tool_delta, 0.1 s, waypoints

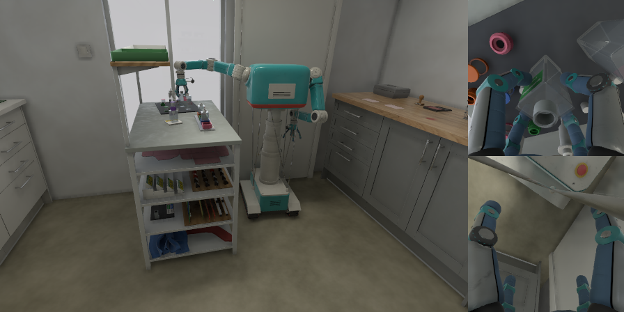R 521 776 2093, 0 100 -1, 8 1 100, 126, tips 0 -73 123, 72 0 123, 0 72 123, -72 0 123. L -389 409 1975, 0 100 0, 73 0 -68, 49, tips 0 32 123, 31 0 123, 0 -31 123, -31 0 123. Base. Camera 1356, 1 42 91, 100 -2 0

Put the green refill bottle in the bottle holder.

R500500500500501499500 L500500500500500500477t500493500i495500500m500505500r507500500 B500500500
